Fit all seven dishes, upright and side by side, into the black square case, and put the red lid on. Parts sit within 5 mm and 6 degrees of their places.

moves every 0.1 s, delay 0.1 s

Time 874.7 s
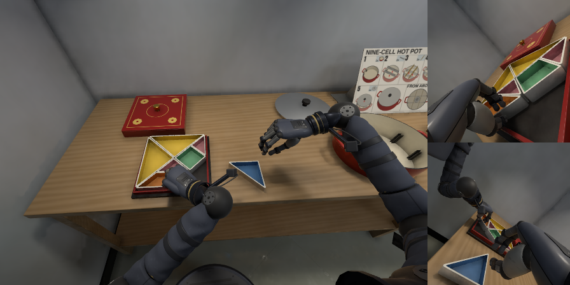C548 R540608339453588498412453496015t515531624i524561625m506562625r490540566l479539559e611601275 L465627325462589526565546439014t515468624i524439626m506439626r490459564l478460558e445632253

R500532500 L493465514501502496500r500500502l500500501
R499527500 L490466524501503495500e499490530
R500519500 L486470533502503494500e489486538
R500510500 L482477540502503493500l501501501e485485535
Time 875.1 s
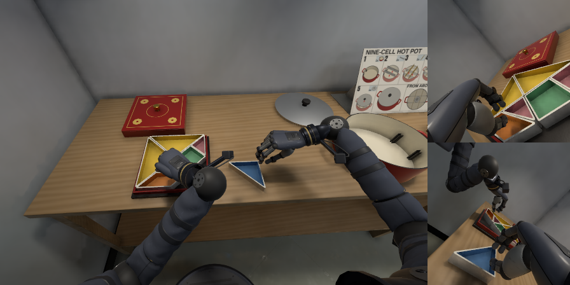C548 R540619339453588498412453496016t515531624i524562625m506562625r490540566l479539559e609604273 L463615332467590528566543438014t515468624i524439626m506439626r490459566l478460559e445629261

L481483543502504493500e489487526
L481488544502505493500e492489520
L481492545502505492500e492490517
R500500500 L481494545503505492500e492489517
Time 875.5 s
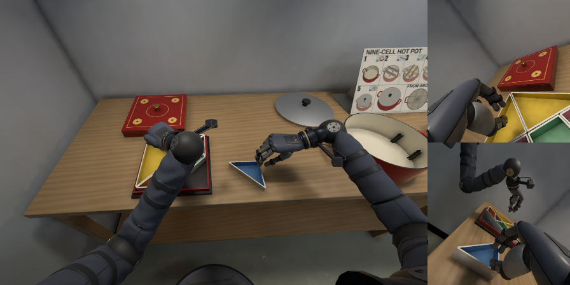C548 R540621339453588498412453496016t515531624i524562625m506562625r490540566l479539559e609605272 L454606354480593532566536435014t515468624i524439626m506439626r490459566l479461560e440622276

L481494546503504492500e492488517
L481494546502505491500e485484521
L481493546502505491500e471478524
L480494545502504492500e463473524
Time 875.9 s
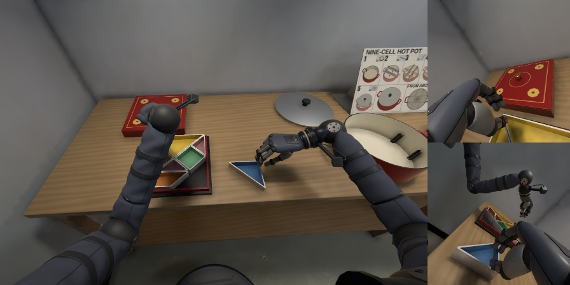C548 R540621339453588498412453496016t515531624i524562625m506562625r490540566l479539559e609605272 L448603372493594535566530431014t515468624i524439626m506439626r490459566l479461560e436617283

L479494546502504492500e463470522
L480494546502505492500e466467521
L480494545502505492500e475468519
L480494545502504492500e490471518
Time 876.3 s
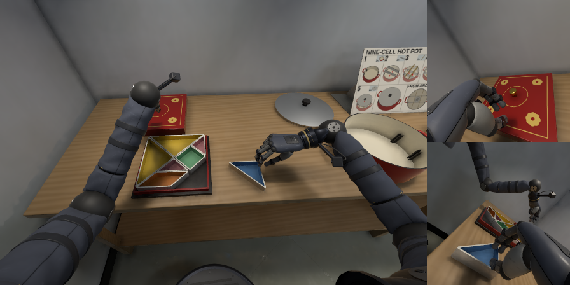C548 R540621339453588498412453496016t515531624i524562625m506562625r490540566l479539559e609605272 L439600395509593537564523427014t515468624i524439626m506439626r490459566l479461560e419599296

L480494545502504492500
L482495543502504493500
L484496539501503495500
L488497530501502496500
